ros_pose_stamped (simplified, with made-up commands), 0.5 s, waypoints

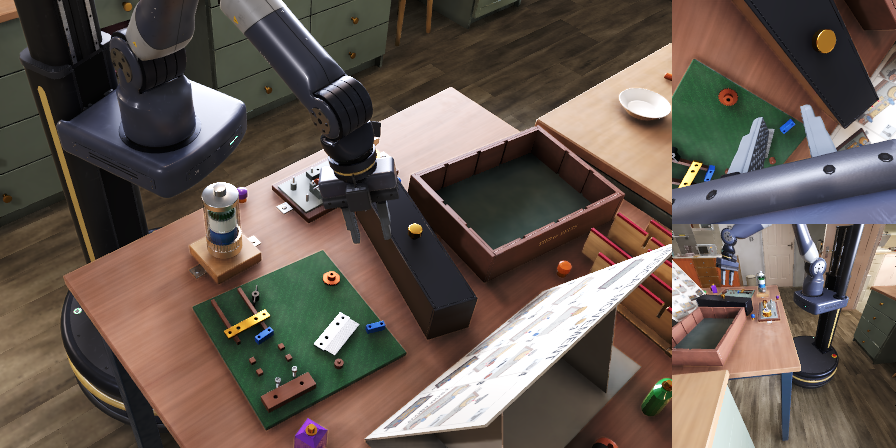R 602 -125 976, 29 3 -96, 85 46 27, 38. Base. Camera 885 -810 1745, -31 62 -72, 87 50 5
pose: {position: {x: 0.6020, y: -0.1250, z: 0.9756}, orientation: {x: 0.514, y: 0.845, z: 0.088, w: 0.120}}
gripper: {position: 0.0377}
base: {forward: 0.0000, left: 0.0000, turn_left: 0.000}

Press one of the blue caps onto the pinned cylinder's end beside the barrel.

pose: {position: {x: 0.6481, y: -0.1810, z: 0.9383}, orientation: {x: 0.398, y: 0.917, z: 0.015, w: 0.029}}
base: {forward: -0.0002, left: -0.0001, turn_left: 0.000}
